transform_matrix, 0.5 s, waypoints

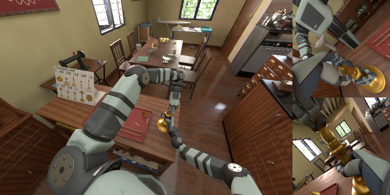R 523 161 955, 17 98 -2, 98 -17 2, 0, tips 12 40 102, 17 43 106, 4 37 103, -10 38 102. L 515 118 1062, 0 0 -100, 92 40 0, 38, tips 13 -14 104, 20 -65 106, 5 -64 105, -9 -34 55. Base. Head 33 46. Camera 123 44 1548, 58 37 -72, 54 -84 0
right matrix: -0.018 0.985 0.174 0.523 0.023 -0.173 0.985 0.161 1.000 0.021 -0.019 0.955; gripper: 0.000; thumb: 0.012 0.040 0.102; index: 0.017 0.043 0.106; middle: 0.004 0.037 0.103; ring: -0.010 0.038 0.102
left matrix: -0.401 0.916 0.001 0.515 0.916 0.401 0.005 0.118 0.004 0.003 -1.000 1.062; gripper: 0.038; thumb: 0.013 -0.014 0.104; index: 0.020 -0.065 0.106; middle: 0.005 -0.064 0.105; ring: -0.009 -0.034 0.055
base: 0.000 0.000 0.000
head: 0.570 0.803

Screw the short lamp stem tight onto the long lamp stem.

right matrix: -0.018 0.985 0.171 0.524 0.023 -0.171 0.985 0.161 1.000 0.022 -0.020 0.955; thumb: 0.015 0.053 0.095; index: 0.016 0.029 0.099; middle: 0.004 0.035 0.102
left matrix: -0.687 0.727 -0.002 0.514 0.727 0.687 0.004 0.120 0.004 0.001 -1.000 1.063; thumb: 0.013 -0.013 0.105; index: 0.021 -0.065 0.106
